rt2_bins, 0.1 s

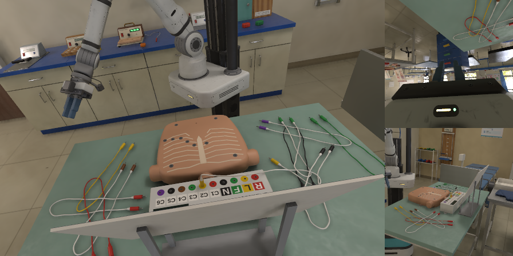R 668 69 1000, 69 39 -61, -49 87 0, 22. Base. Camera 640 879 1374, -40 -68 -62, -80 59 -14

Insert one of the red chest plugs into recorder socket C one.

0 128 128 128 128 128 128 205 127 127 134
